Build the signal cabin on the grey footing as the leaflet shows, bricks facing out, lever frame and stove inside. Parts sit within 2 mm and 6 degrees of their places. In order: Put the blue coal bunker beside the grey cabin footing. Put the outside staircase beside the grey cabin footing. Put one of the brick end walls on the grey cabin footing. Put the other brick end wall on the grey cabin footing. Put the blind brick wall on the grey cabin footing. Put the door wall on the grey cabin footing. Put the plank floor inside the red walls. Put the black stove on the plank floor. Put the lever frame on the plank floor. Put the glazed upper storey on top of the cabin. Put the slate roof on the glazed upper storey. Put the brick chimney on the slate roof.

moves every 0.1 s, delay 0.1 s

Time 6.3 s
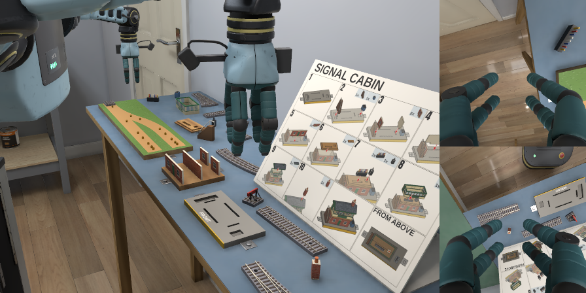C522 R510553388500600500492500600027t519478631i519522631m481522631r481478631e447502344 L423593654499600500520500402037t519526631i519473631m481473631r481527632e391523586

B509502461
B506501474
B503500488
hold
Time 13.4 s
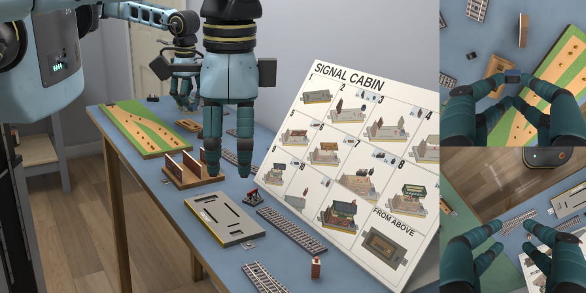C522 R504553375500600500504500600027t519478631i519522631m481522631r481478631e436502339 L478588550500600502444501417017t519516630i519483631m481494630r481506630e412520587

L515500420499510500500
L515501420499511500500e583506480
L515501420498511500500e582503471
L515501421499510500500
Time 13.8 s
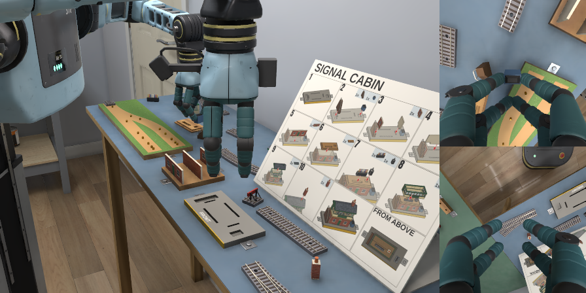C522 R504553375500600500504500600027t519478631i519522631m481522631r481478631e436502339 L483588524500600501435501424017t519516630i519483631m481494630r481506630e437523584

L515501421499510500500
L515501421499510500500
L515502420499510500500
L514502420499509500500
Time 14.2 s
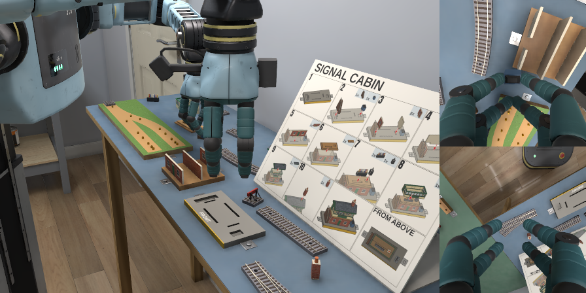C522 R504553375500600500504500600027t519478631i519522631m481522631r481478631e436502339 L489588498500600501427501432017t519516630i519483631m481494630r481506630e463524569

L514503420499509500500
L514503421498509500500
L515504421498509500500
L515505422498508500500
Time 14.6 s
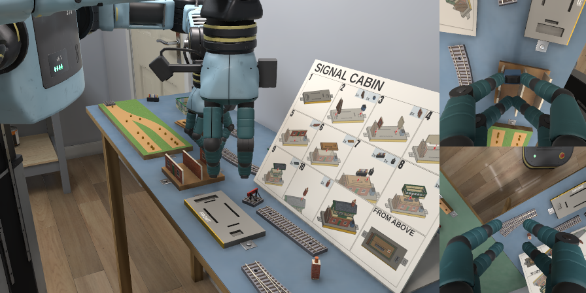C522 R504553374500600500504500600027t519478631i519522631m481522631r481478631e436502339 L495589472500600501420501440017t519516630i519483631m481494630r481506630e480526546

L515506422499508499500
L514508422499507499500
L514510424499507499500
L512512432499506499500
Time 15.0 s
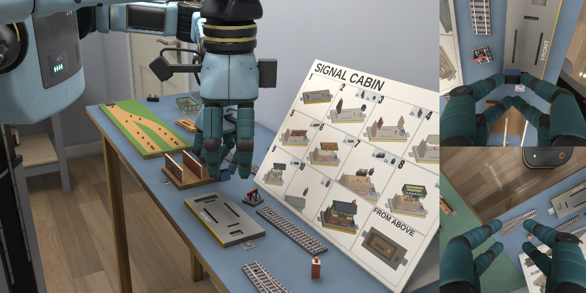C522 R504553374500600500504500600027t519478631i519522631m481522631r481478631e436502338 L501591445500600501415500448017t519516630i519483631m481494630r481506630e485529520

L510514443499505499500
L506517459
L504519472498502499500
L502519485
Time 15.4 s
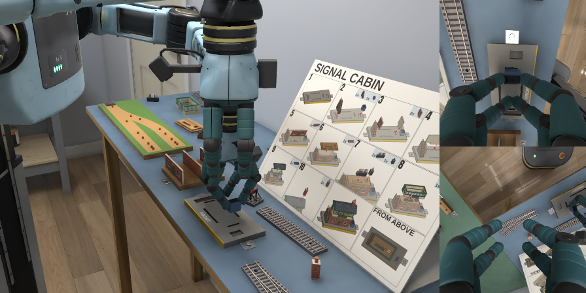C522 R504553374500600500504500600027t519478631i519522631m481522631r481478631e436502339 L505595425499600502412500452017t519516630i519483631m481494630r481506630e482531497

L500517493
L499511498499501499500
hold
L498502501
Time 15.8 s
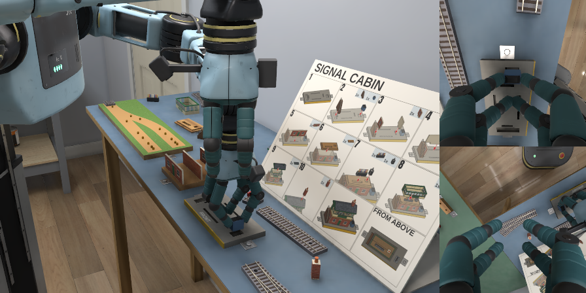C522 R504553374500600500504500600027t519478631i519522631m481522631r481478631e436502339 L505601421500600500412500453017t519516630i519483631m481494630r481506630e479534492

hold
hold
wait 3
L499499503
hold
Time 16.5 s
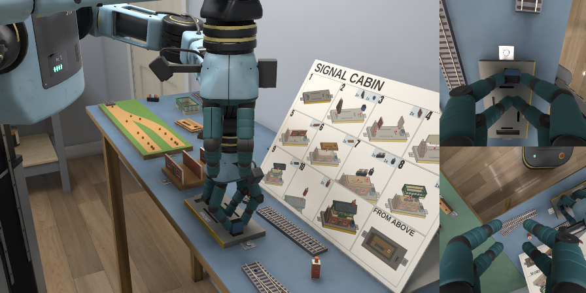C522 R504553374500600500504500600027t519478631i519522631m481522631r481478631e436502339 L505602421500600500411500454017t519516630i519483631m481494630r481506630e479534492

hold
hold
hold
L499501501
L500502501501501499500
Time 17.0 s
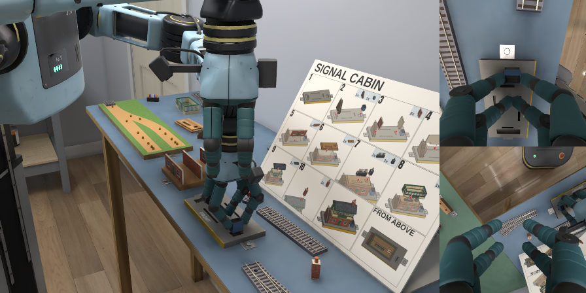C522 R504553374500600500504500600027t519478631i519522631m481522631r481478631e436502339 L505601421500600500411500454017t519516630i519483631m481494630r481506630e480534493

L500503501
L500503501
hold
L499502502
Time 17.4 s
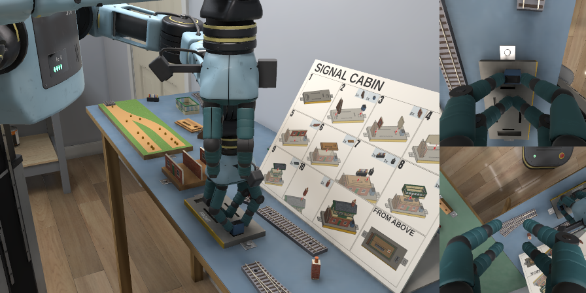C522 R504553374500600500504500600027t519478631i519522631m481522631r481478631e436502339 L506603421501600501411501455017t519516630i519483631m481494630r481506630e479534492

hold
L498502502
L499503501
L499503501
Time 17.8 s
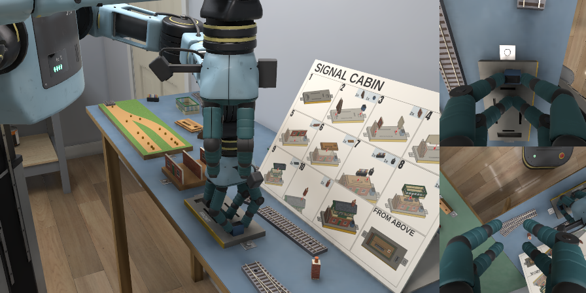C522 R504553374500600500504500600027t519478631i519522631m481522631r481478631e436502339 L506603421501600501411501455017t519516630i519483631m481494630r481506630e479535492

L499502501
hold
hold
hold
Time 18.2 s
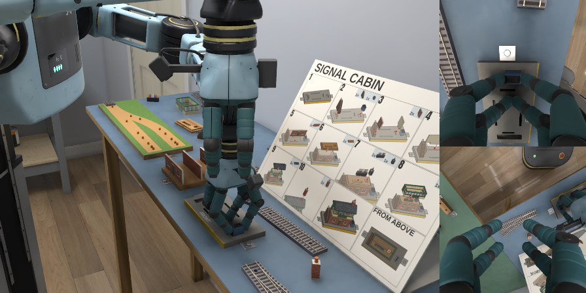C522 R504553374500600500504500600027t519478631i519522631m481522631r481478631e436502339 L506604421501600501411501455018t519517631i519482631m481494630r481506630e479535492

Lt500496499i500507498m500505498r500495498
Lt500501500i500501500m500501500r500501500
Lt500502500i500498500m500498500r500502500
Lt500504500i500496500m500496500r500504500
Lt500509500i500491500m500485500r500514500
Lt500509500i500491500m500485500r500515500
Lt500504500i500497500m500487500
Lt500499500m500493500r500507500
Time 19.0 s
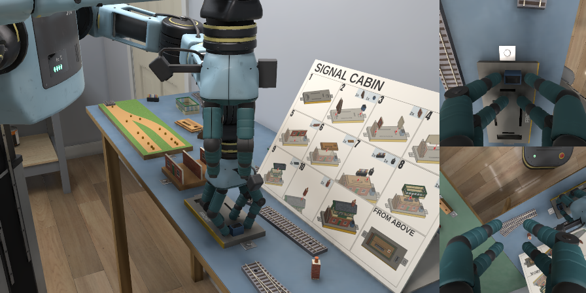C522 R504553374500600500504500600027t519478631i519522631m481522631r481478631e436502339 L506604421501600501411501455033t519525631i519476631m481484631r481517631e479535492

hold
hold
hold
L499491501
L499481504
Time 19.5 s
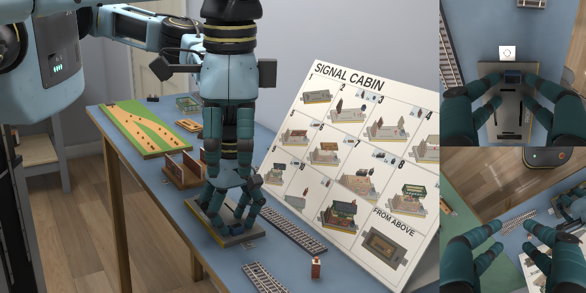C522 R504553374500600500504500600027t519478631i519522631m481522631r481478631e436502339 L506604421501600501411501455032t519524631i519476631m481477631r481523631e479535492

L498470515498498499500
L498464529496496498500
L499464546494494497500
L501468559494492497500
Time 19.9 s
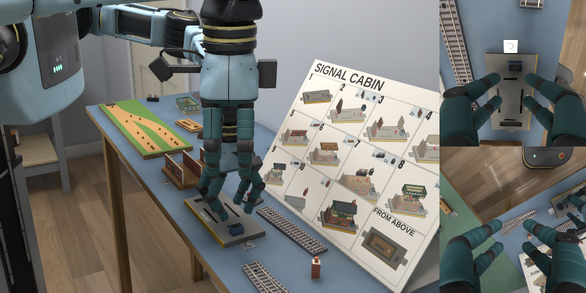C522 R504553374500600500504500600027t519478631i519522631m481522631r481478631e436502339 L505596425503600499412502453032t519524631i519476631m481477631r481523631e482531499

L504476569493490497500
L505483573492489496500
L502488576492488495500
L498489577492488495500
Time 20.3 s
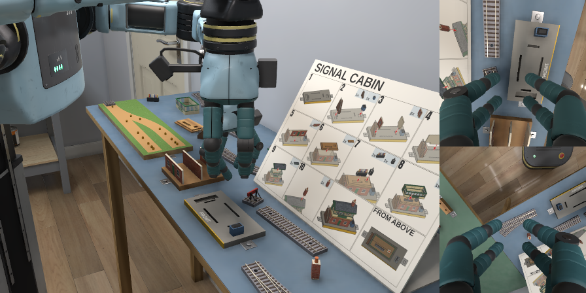C522 R504553374500600500504500600027t519478631i519522631m481522631r481478631e436502338 L507587445508599491417502444032t519524631i519476631m481477631r481523631e485527525

L493490578492488494500
L490491577492488494500
L488493577492487493500
L488494577492487493500
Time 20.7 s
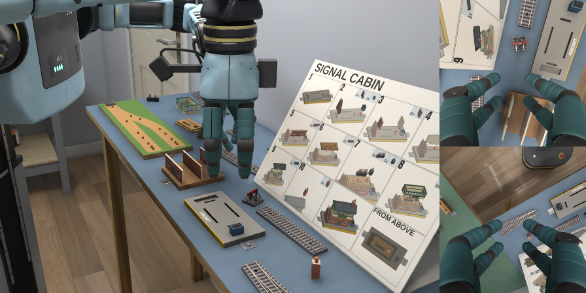C522 R504553374500600500504500600027t519478631i519522631m481522631r481478631e436502338 L506584471517597482425501433032t519524631i519476631m481477631r481523631e475526554

L489496577493487493500
L490498578493488493500
L490501577494489493500
L489504577495489493500
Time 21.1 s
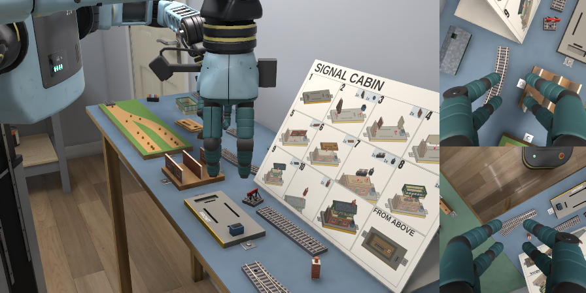C522 R504553375500600500504500600027t519478631i519522631m481522631r481478631e436502338 L504582496529593476436500423032t519524631i519476631m481477631r481523631e452525577

L486508576496490493500
L482511573496491493500
L476514566497493495500
L472515557498495497500e434487497
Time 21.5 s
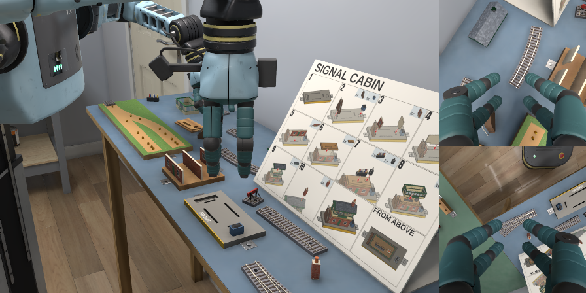C522 R504553375500600500504500600027t519478631i519522631m481522631r481478631e436502339 L500584521539588474445500416032t519524631i519476631m481477631r481523631e423522586

L473515543e450491494
L477512530500498499500e464495493
L485508517
hold
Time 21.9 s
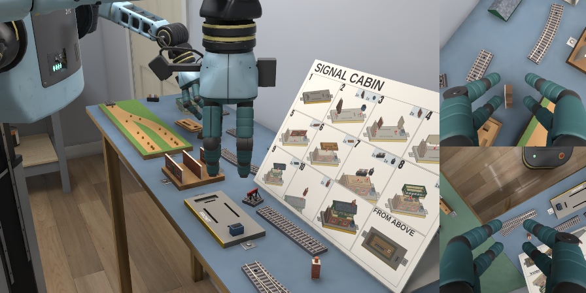C522 R504553375500600500504500600027t519478631i519522631m481522631r481478631e436502339 L492589538543586474449500414032t519524631i519476631m481477631r481523631e403518585

hold
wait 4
L499500499
hold
hold
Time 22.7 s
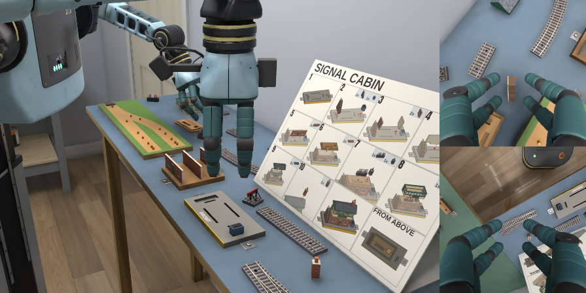C522 R504553375500600500504500600027t519478631i519522631m481522631r481478631e436502339 L490590540543587475450500414032t519524631i519476631m481477631r481523631e401518585

hold
L499508500i500501500
L499517500500501500500t500497499i500506498m500505499r500495499
L500526500t500501500i500501500m500499500r500501500
L500529500t500497500i500506499m500506499r500494499
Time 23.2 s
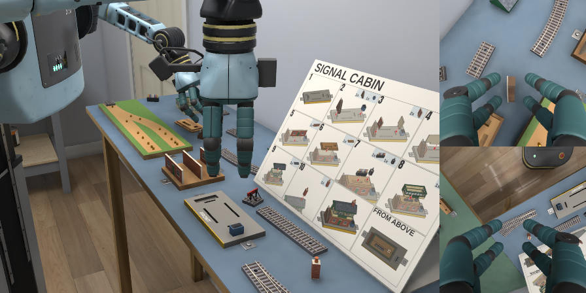C522 R504553375500600500504500600027t519478631i519522631m481522631r481478631e436502339 L490593540543587475450500414031t519523630i519477631m481477631r481523630e402518585

L501527501t500502501i500499501m500499501r500502501
L500523501t500497499i500504499m500505499r500496499
L499514500t500500501i500498501m500498501r500502501
hold
